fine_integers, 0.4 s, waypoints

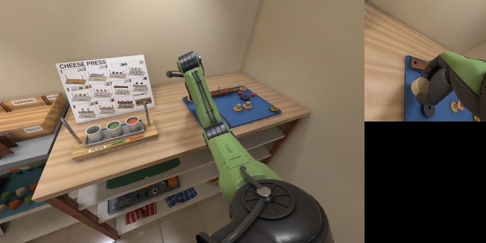R 575 -473 987, -9 -10 -99, 69 -72 1, 39, tips 15 19 124, 24 72 126, 7 74 125, -10 41 60. Base. Head -38 41. Camera 116 -53 1352, 59 -46 -66, -61 -79 0
57524,-47273,98668,28531,11390,-1881,3866,1489,1937,12437,2398,7239,12568,689,7367,12549,-997,4119,6018,0,0,0,-6609,7206

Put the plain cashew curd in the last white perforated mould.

63366,-34507,101493,25182,17469,-1619,2420,1487,2251,12428,2364,7065,12525,684,7191,12512,-998,4121,6009,1,0,0,-6584,7217
